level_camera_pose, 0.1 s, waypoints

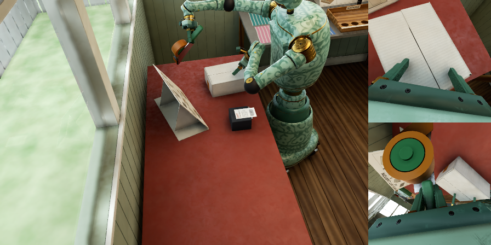R -68 1066 1825, 3 74 -67, 54 56 63, 22. L 207 1233 1720, -52 81 27, 47 0 88, 100. Base. Camera 1353, -8 70 71, 99 11 0
R483766706503574433554556563022 L552808680448581527547500588100 B500500500

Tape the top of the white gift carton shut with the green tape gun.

R486762704506565424564556553012 L552810680449582527547500588100
